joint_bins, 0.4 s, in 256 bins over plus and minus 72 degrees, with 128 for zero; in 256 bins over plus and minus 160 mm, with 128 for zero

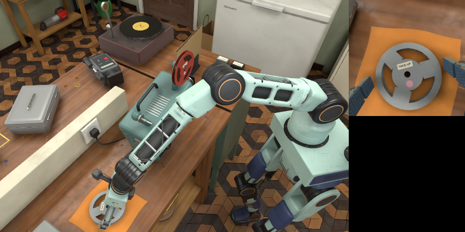R joints 3 64 18 70 -50 32 -122, 757 47 875, 41 -11 -90, -28 -96 0, 138. Torso joints 427. Camera 595 502 1803, -13 -66 -74, -98 20 -1

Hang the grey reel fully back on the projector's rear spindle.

129 129 129 127 129 129 126 218 128
